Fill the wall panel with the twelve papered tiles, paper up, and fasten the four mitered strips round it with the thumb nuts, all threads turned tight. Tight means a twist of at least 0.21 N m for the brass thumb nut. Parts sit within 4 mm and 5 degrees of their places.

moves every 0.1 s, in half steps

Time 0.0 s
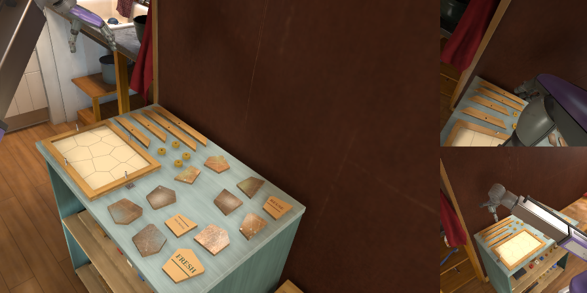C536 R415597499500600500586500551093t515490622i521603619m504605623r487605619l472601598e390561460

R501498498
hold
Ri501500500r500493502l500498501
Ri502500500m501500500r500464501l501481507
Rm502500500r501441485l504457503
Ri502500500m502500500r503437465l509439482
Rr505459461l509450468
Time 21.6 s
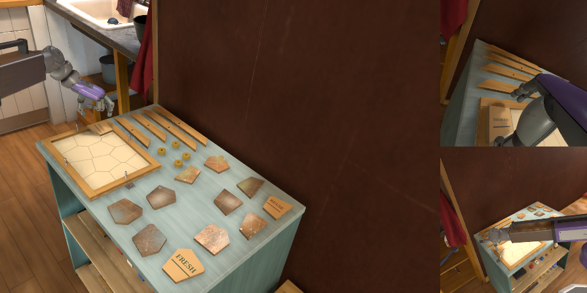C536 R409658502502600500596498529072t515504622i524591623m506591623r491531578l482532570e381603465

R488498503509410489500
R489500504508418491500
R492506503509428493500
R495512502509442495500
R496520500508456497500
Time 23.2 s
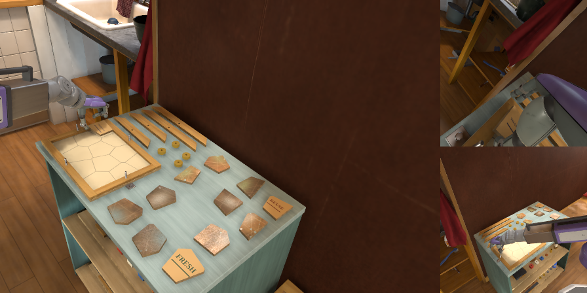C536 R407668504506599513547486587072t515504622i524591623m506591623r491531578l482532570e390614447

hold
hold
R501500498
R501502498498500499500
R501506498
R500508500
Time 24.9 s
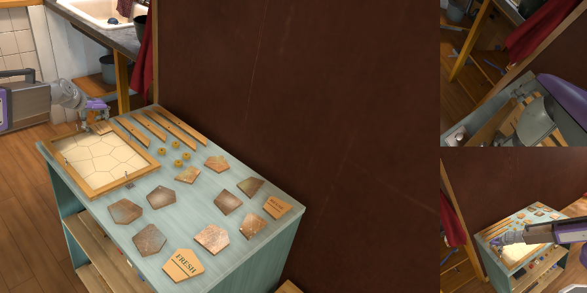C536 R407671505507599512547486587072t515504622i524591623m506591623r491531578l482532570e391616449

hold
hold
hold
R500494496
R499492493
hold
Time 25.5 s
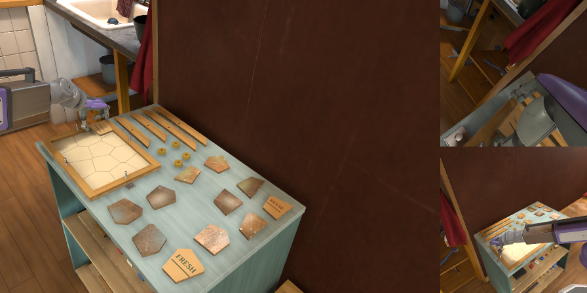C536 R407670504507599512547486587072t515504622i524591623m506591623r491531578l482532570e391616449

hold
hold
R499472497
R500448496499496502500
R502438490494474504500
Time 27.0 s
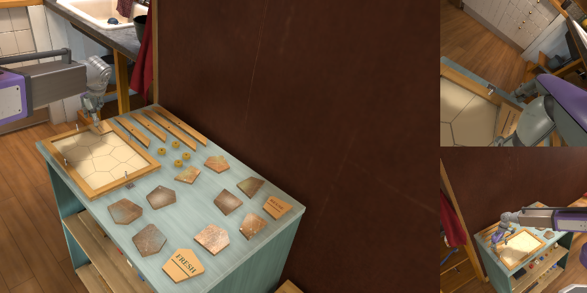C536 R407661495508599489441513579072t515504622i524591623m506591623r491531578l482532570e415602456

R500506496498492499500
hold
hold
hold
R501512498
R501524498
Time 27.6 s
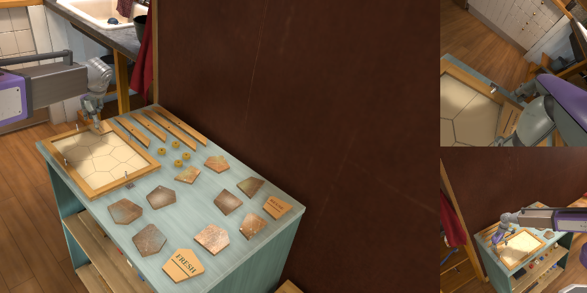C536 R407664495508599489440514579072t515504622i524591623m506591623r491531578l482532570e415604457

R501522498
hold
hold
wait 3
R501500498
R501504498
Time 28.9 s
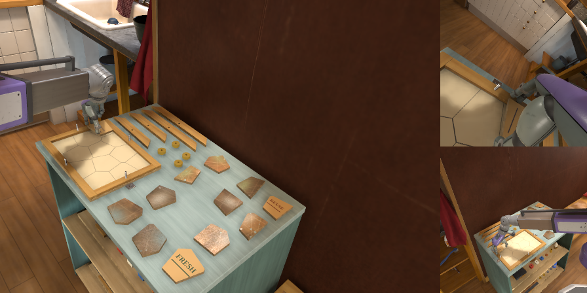C536 R407668495508599489440514579072t515504622i524591623m506591623r491531578l482532570e416608457

hold
hold
R501498498
R504498495
R505498493
R506498492
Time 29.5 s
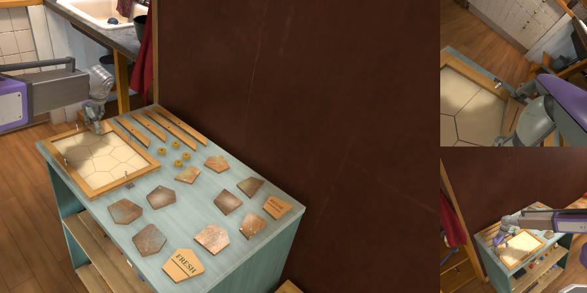C536 R408668494508599489440514579072t515504622i524591623m506591623r491531578l482532570e416609457

R503498493
R504498491
R504498491
R506498492
hold
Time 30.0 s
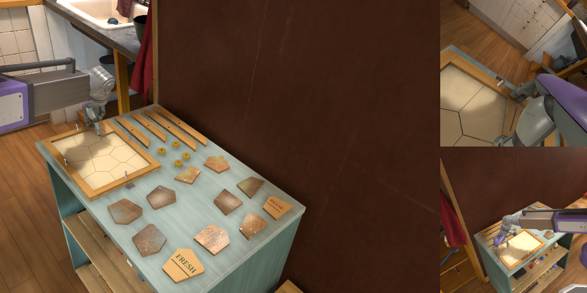C536 R409668493508599489440514579072t515504622i524591623m506591623r491531578l482532570e417609455

hold
hold
R498494499
R497492501
hold
R500496500
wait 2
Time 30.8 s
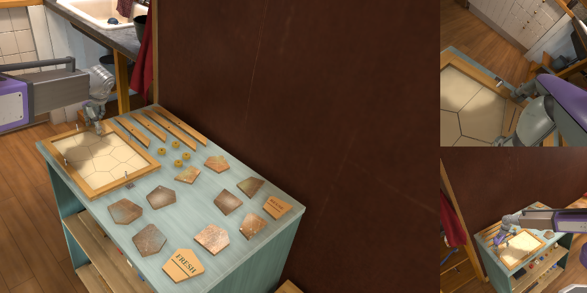C536 R409668493508599489440514579072t515504622i524591623m506591623r491531578l482532570e417608455

R501472498t500498500i500502500m500503500
R507448494500502500500
R536446476500514500500
R572464455502526501500
R600480439504536502500
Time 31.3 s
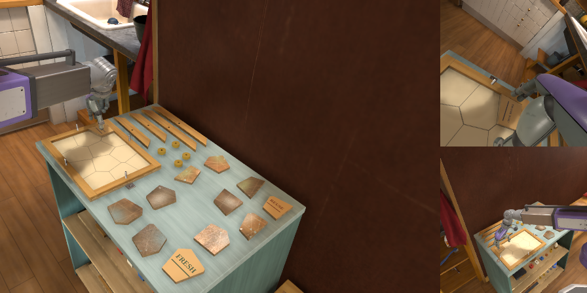C536 R416659489507599489447513584076t515502622i524593622m506593623r491531578l482532570e421601450

R612492433504540502500
R615498430504542502500
R615498430502542501500
R615498430503542499500
R618498429503544499500
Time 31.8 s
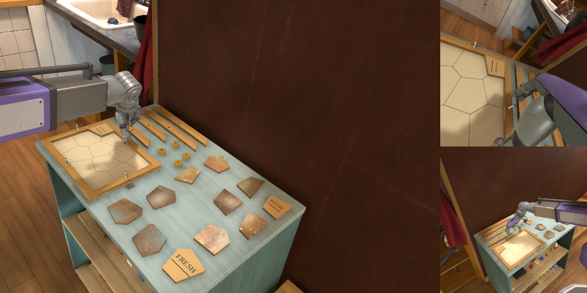C536 R443658473501600490479510597076t515502622i524593622m506593623r491531578l482532570e439600430

R618498429504544500500
R618498429503542499500
R615500430503542497500
R615500430503542497500
R615500430503542497500
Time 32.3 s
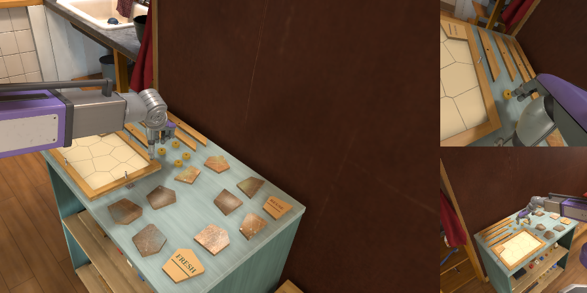C536 R472658456498600494515506599076t515502622i524593622m506593623r491531578l482532570e455601413

R615498430503542499500
R615498430503542497500
R615498430502542496500
R615500430502544496500
R615500430502544496500
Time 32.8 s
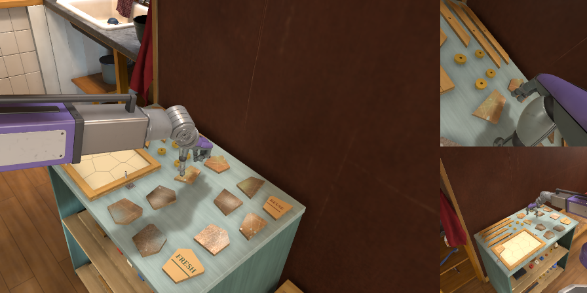C536 R501658439497600497549504587076t515502622i524593622m506593623r491531578l482532570e472601399

R610500432502540496500
R604502436502538496500
R588514447502534496500
R570528458502526496500
R544536473500516496500
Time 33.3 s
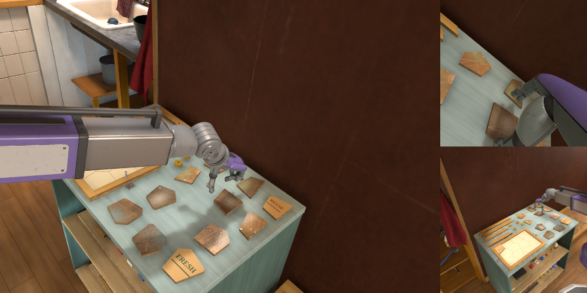C536 R524661425499600500573501568076t515502622i524593622m506593623r491531578l482532570e486605391

R524536484499510497500
R509524493
hold
hold
hold
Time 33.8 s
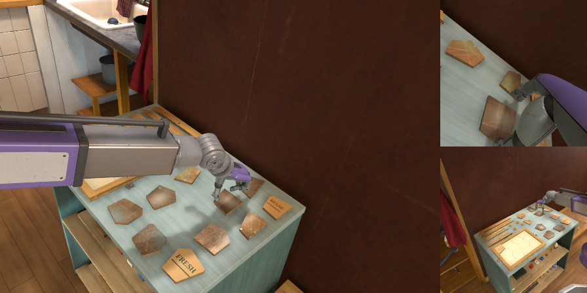C536 R528666423500600500576501565076t515502622i524593622m506593623r491531578l482532570e488609390

R498522499
R499544497
R499548497
R499530497
R498512499
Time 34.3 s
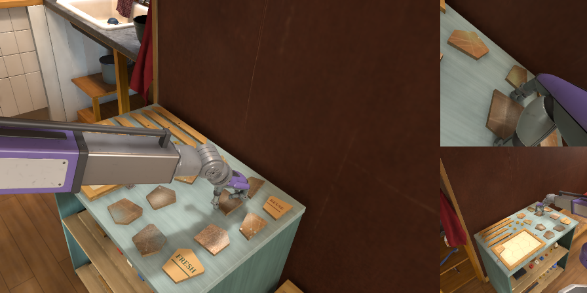C536 R528674423500600500576501565076t515502622i524593622m506593623r491531578l482532570e488616390

hold
hold
hold
Rt500504500i500496501m500497500
Rt500506500i500495501m500495500
Ri500495501
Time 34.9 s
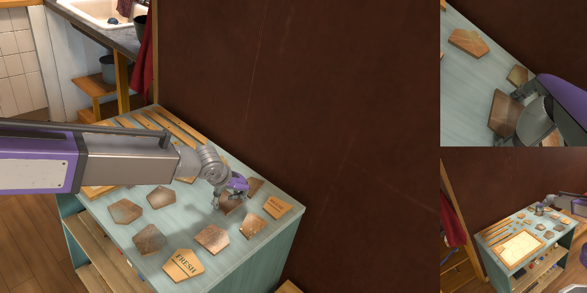C536 R528675423500600500576500565069t515506622i524589623m506590623r491531578l482532570e488617390

Ri500496500m500495500
Rt499500500m500495500
Rt500497500m501500500
Rt500503500i499500500m500499500r500500498l501500500
Rt501505500r500499496l501499497
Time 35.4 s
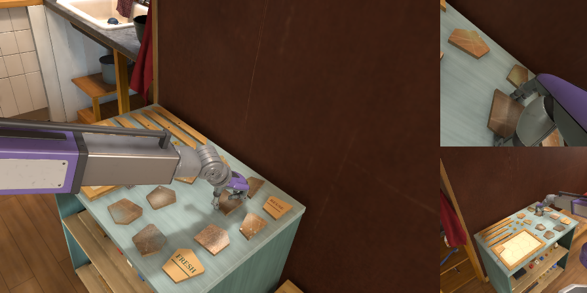C536 R528675423500600500576501565067t515506622i524587623m506588623r491531578l482532570e488617390

Rt500506500i500498501m500497500l501499496
Rm500496500r500499496
Rr500499496l501500497
Rr500499496
Rr500499496
R499496497
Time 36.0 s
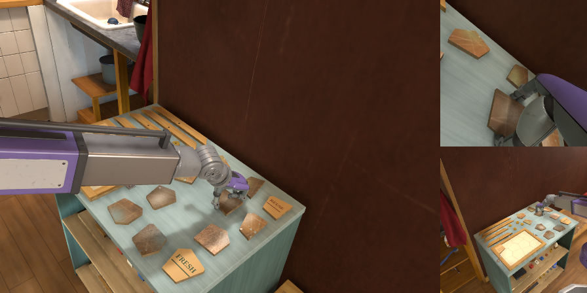C536 R528675423500600500576500565065t515507622i524586623m506588623r491530572l482531564e488617390

R499474497500498500500
R494448499501496498500
R472426510503482499500
R444422519503464499500
R412440532503444499500
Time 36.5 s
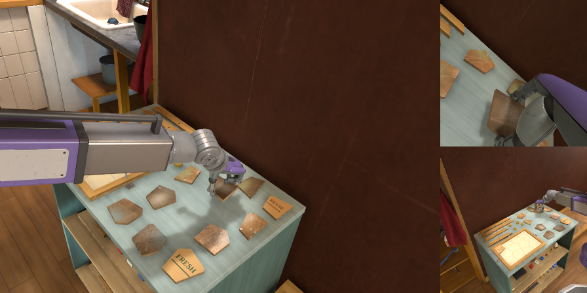C536 R521661425501600501565499576065t515506622i524586623m506587623r491530572l482531564e485606389

R389464540503428499500
R379484544502420501500
R376494545502420501500
R374498544504418502500
R374500546506418502500
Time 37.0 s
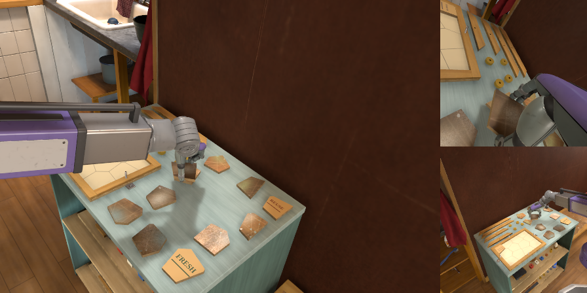C536 R491658436501600502504498600065t515506622i524586623m506587623r491530572l482531564e474603393

R376500545506418502500
R374500546503418503500
R376498545503418503500
R375498547503418503500
R375498547503418503500
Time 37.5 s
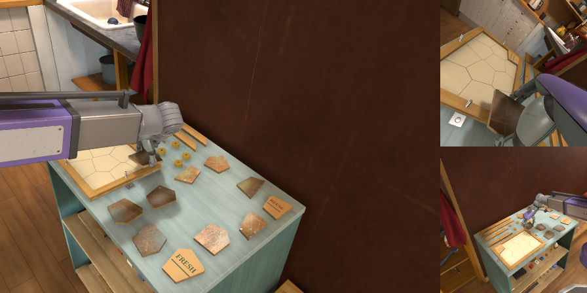C536 R460658448498600504439495579065t515506622i524586623m506587623r491530572l482531564e464603407

R375498547502418505500
R378498546502420505500
R378500546502420505500
R375500547500418504500
R375500547499418506500
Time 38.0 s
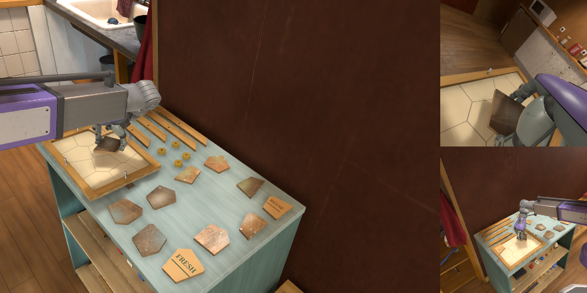C536 R430658460493600502403493523065t515506622i524586623m506587623r491529572l482531564e449604432

R375498547499418506500
R375498547499420506500
R381500545498422504500
R389500541498428504500
R402500536498436504500
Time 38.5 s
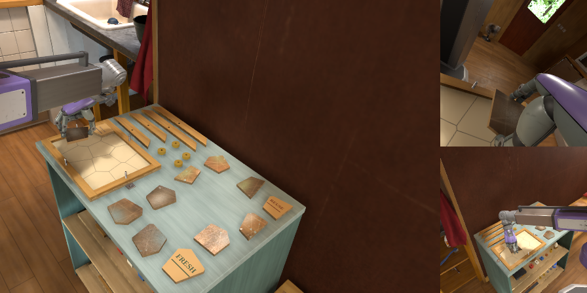C536 R401658470491599495410490459065t515506622i524586623m506587623r491529572l482531564e424606462

R419502531498448504500
R443514521499464502500
R464522513499478502500
R483518504
hold
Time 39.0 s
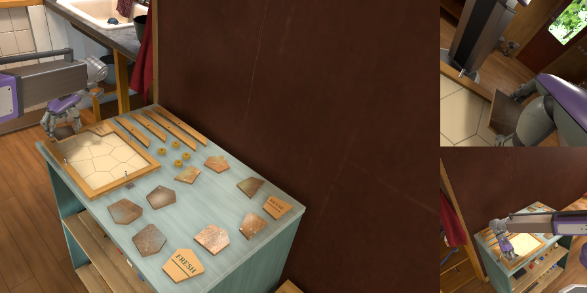C536 R390662474491599492422488438065t515506622i524586623m506587623r491529572l482531564e408609474

R501500498502500501500
R501498498
hold
R501512498
R501536498
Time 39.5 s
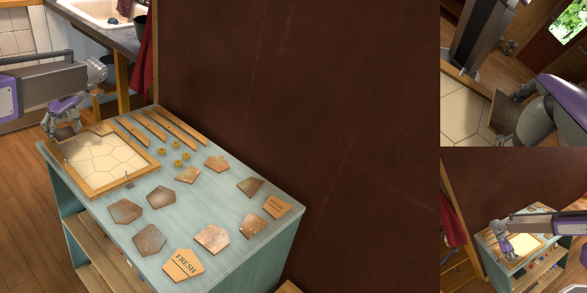C536 R390664474491599493422488438065t515506622i524586623m506587623r491529572l482531564e408610474

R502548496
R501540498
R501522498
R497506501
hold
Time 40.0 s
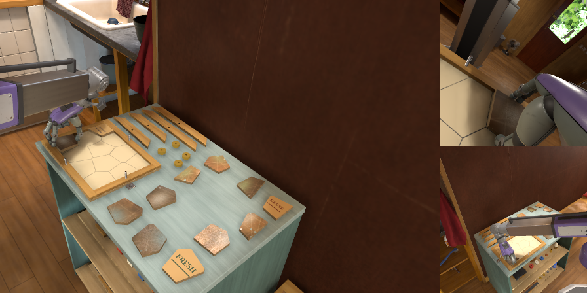C536 R390671475491599493422488438064t515507622i524585623m506587623r491529572l482531564e408617474

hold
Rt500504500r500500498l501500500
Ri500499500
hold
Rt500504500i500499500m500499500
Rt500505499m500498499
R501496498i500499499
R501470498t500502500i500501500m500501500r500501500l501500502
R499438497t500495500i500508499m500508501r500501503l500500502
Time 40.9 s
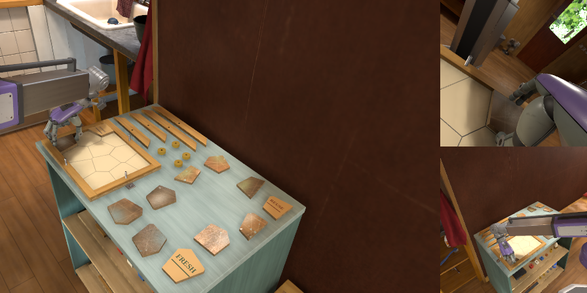C536 R390670475491599493422488438058t515510622i524583623m506583622r492530571l483531563e408616475

R497440497t500490500i500513498m500513500r500502504
R499470497t500489500i500511498m500512500r500501503l500500502
R501492498r500501503l500501502
Rr500500503l500501506
hold
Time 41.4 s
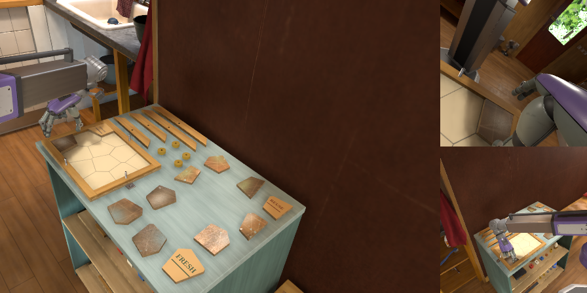C536 R390662475491599493422488438082t515499622i524596621m506597623r492531576l482532567e408609474

hold
hold
hold
hold
R518484495500506500500t500503500i500489502m500497500
R538472488501512498500t500506500m500494500
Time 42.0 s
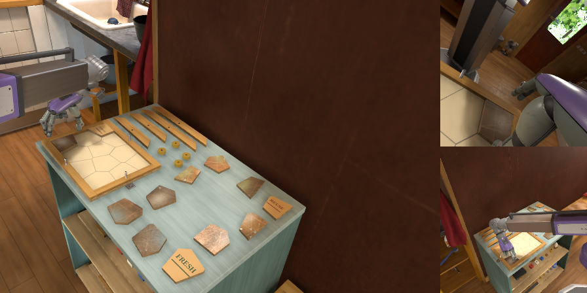C536 R392660474491599493421488440078t515500622i524591622m506596623r492531578l482532570e409609474

R570476480501520498500t500509500m500491500
R591490476502528496500i500499500m500499500
R610496471502534496500t500507500i500496500m500497500r500500498l500500499
R620498469502538496500t500497500i500501500r500500499l500501500
R623498468502538496500t500499500i500499500m500495500
